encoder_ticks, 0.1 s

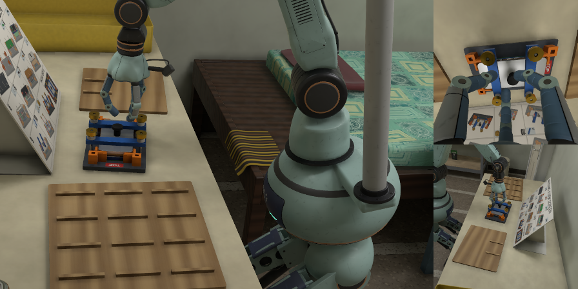R joints 12 7 113 3 48 -60, 393 -84 93, 1 0 -100, 69 72 0, 33, tips 0 -25 147, 21 12 146, -21 13 146. Torso joints 152. Base. Camera 607 1414 837, -25 -85 -47, -97 23 11
2185,2123,3337,2083,2599,1366,33,0,-25,147,21,12,146,-21,13,146,152,0,0,2048

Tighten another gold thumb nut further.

2209,2100,3372,2087,2590,1048,33,0,-25,147,22,12,146,-21,13,146,152,0,0,2048
